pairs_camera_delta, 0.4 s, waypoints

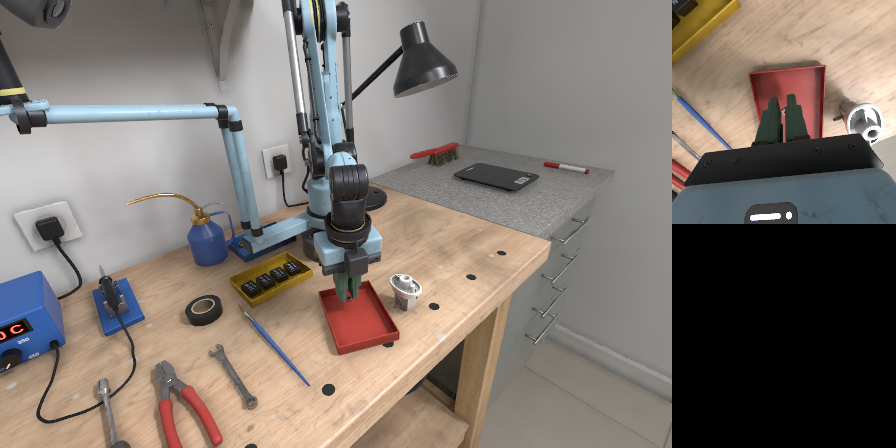R 19 115 583, 1 80 60, 94 -21 27, 11. Camera 416, -7 -88 -46

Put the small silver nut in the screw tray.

position x=+0 y=+10 z=+5 rotation rx=-0.3 ry=+0.0 rz=-0.2 grip=-11
